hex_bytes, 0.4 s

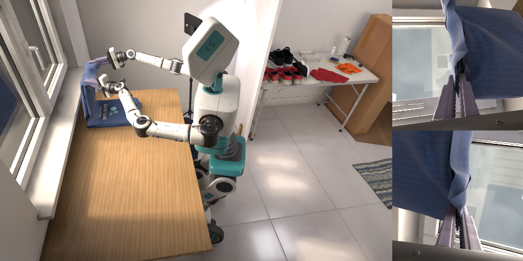R -621 851 1507, -97 19 -18, -19 -98 -4, 8. L -582 851 1297, -87 16 47, 19 98 3, 8. Base. Camera 1951, 3 68 73, 100 -5 0

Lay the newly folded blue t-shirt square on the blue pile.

7C07F882E7E27EB818FFF81C805840822803813F6E800800800
